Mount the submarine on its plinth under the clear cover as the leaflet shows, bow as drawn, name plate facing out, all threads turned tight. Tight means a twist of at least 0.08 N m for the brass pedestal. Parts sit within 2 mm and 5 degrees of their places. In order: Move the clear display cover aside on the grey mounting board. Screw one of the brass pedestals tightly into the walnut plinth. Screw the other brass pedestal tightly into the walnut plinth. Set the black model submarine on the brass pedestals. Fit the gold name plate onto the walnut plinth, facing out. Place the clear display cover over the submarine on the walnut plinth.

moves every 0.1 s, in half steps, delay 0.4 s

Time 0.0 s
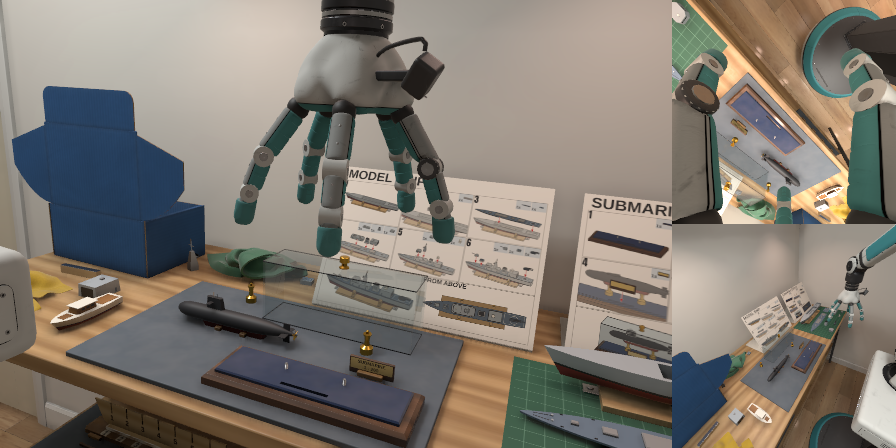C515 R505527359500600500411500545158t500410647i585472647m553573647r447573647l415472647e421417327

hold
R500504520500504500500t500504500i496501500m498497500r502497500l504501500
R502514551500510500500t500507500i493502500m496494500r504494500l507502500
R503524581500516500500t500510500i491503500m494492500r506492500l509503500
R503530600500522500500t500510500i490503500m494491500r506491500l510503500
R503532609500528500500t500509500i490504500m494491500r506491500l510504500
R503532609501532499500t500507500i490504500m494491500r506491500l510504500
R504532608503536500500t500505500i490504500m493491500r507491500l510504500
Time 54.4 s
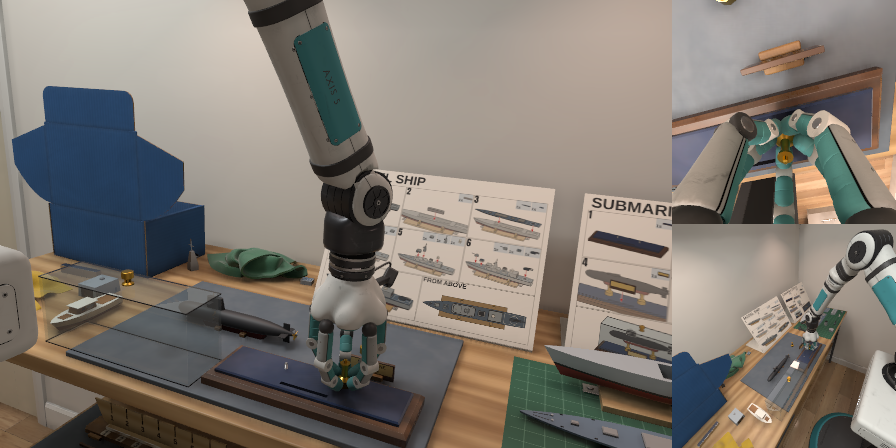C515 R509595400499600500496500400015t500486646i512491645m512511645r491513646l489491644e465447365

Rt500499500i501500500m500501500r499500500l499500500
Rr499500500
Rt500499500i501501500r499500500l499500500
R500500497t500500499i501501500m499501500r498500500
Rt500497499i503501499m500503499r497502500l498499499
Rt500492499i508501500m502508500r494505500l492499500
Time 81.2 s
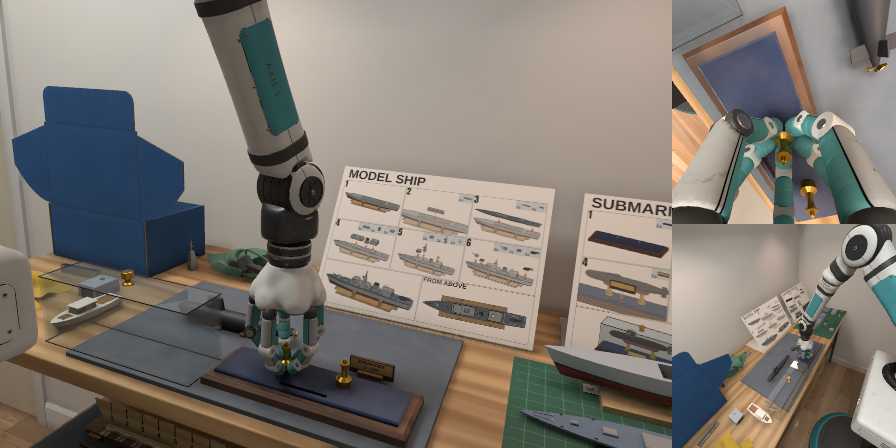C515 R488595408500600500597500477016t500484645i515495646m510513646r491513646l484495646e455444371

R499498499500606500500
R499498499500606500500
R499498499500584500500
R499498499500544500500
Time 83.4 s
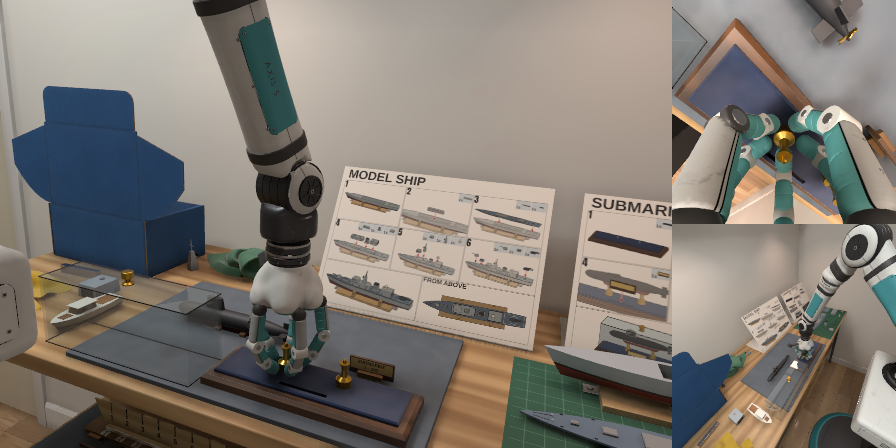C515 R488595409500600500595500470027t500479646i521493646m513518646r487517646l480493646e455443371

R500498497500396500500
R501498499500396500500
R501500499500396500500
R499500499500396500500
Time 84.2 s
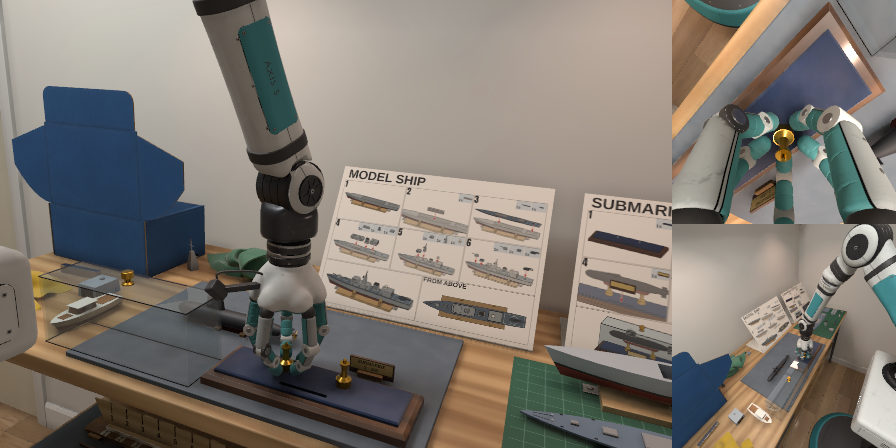C515 R488595409500600500533500594029t500478646i522493647m513518646r487518647l479493646e455443371

R500498500500396500500
R500498500500396500500
R499498499500396500500
R500498497500396500500
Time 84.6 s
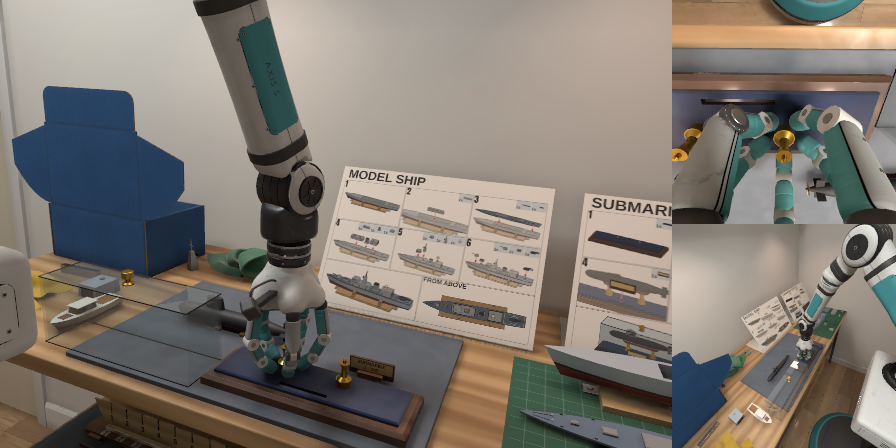C515 R488595408500600500467500594029t500478646i522493647m513518646r487518647l479493646e455443371

R500498497501396499500
R500500497501396499500
R499500499500396500500
R499498499500416500500
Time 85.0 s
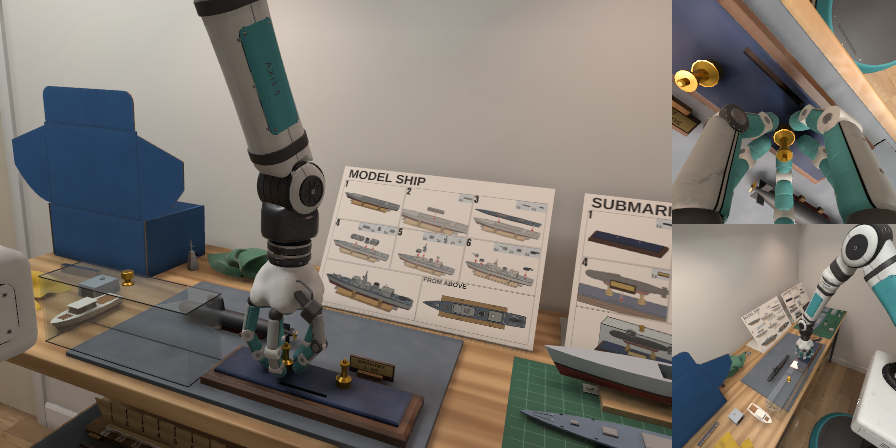C515 R488595409500600500407500536029t500478646i522493647m513518646r487518647l479493646e455443371

R501498499500456500500
R500498497
hold
hold
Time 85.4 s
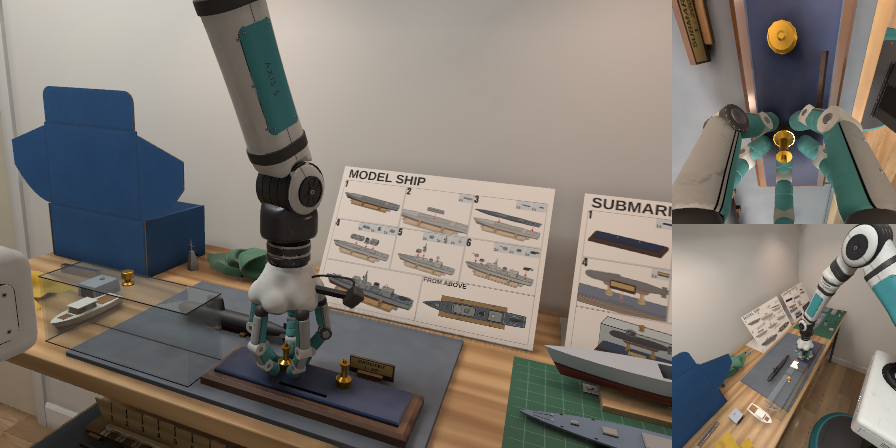C515 R488595408500600500405500469029t500478646i522493647m513518646r487518647l479493646e455443371

Rt500503500i497501500m499498500r502498500l502500500
Rt500505500i495502500m497497500r503496500l504501500
hold
Rt500505500i495502500m497496500r503496500l504501500
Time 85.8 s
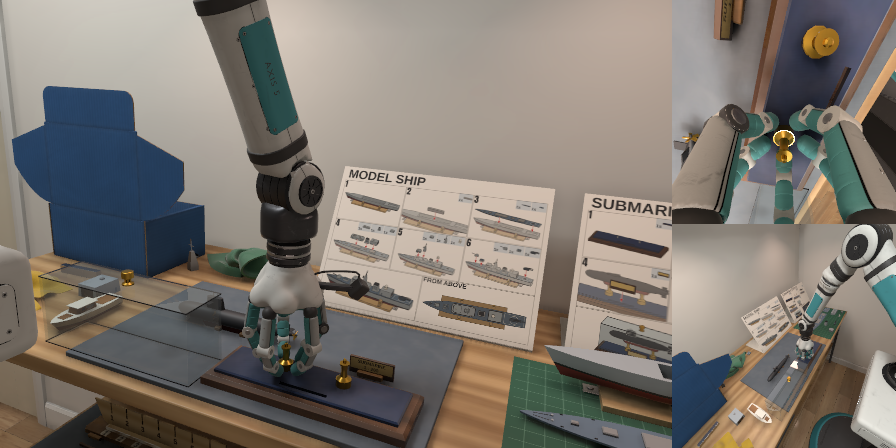C515 R488595408500600500412500452029t500478647i522493647m513518646r487518647l479493646e455443371

Rt500505500i495501500m497496500r503496500l504501500
R499498499500508500500t500500499l504501500
R499500499500544500500t500503498i496501498m499497498r502497498l502501499
R499500499500582500500t500507496i491503495m495493495r505493495l506502496
R501500499500600500500t500511495i487505492m493490493r507489492l511503493
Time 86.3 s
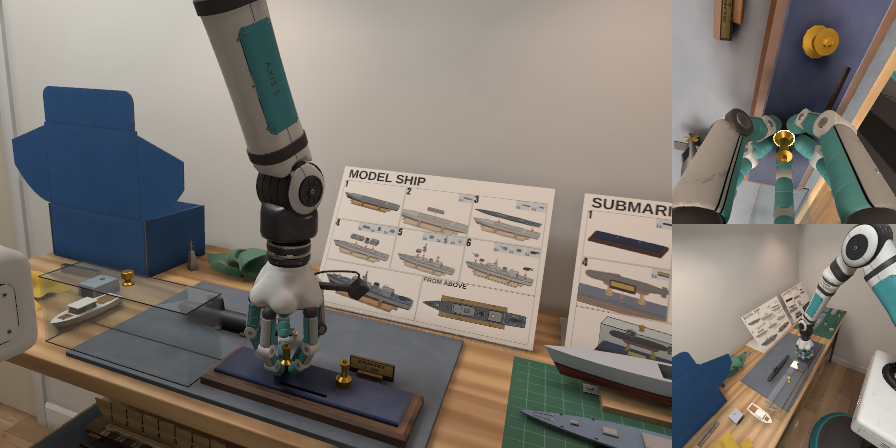C515 R488595408500600500412500452020t500482647i517495647m510515647r490514647l483494646e455443371

R501500499500602500500t500511495i486506491m492490493r507488492l511503493
R499500499500604500500
R499500499500604500500
R499500499500604500500i487505492l510503495
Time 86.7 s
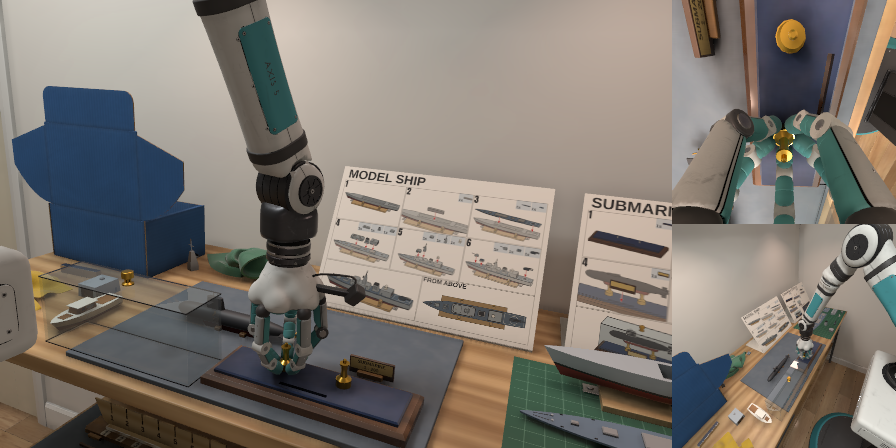C515 R488595408500600500400500490017t500483647i515494647m510513646r491514647l484495646e455443371

R499500499500604500500
R499500499500604500500
R499500499500604500500
R499500499500606500500
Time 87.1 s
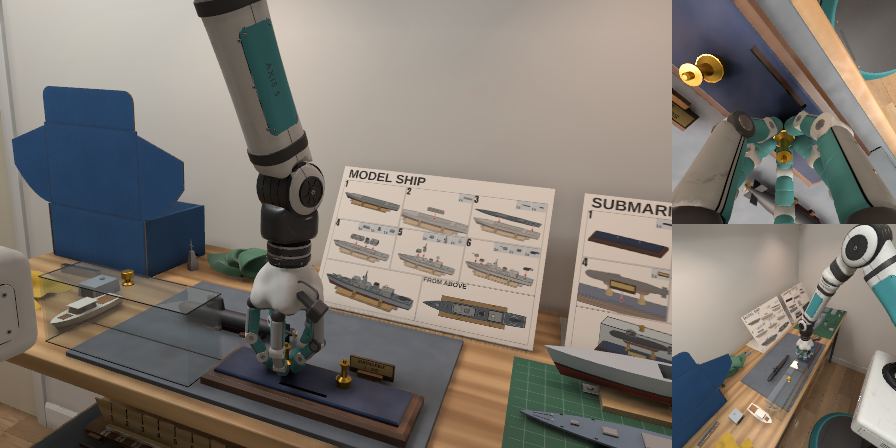C515 R488595408500600500416500554016t500484646i515495646m509513646r491513646l485495645e455444371

R500500500501606499500
R500500500501604499500
R500500500501604501500
R500500500501604501500i488506492m494490493r506488492
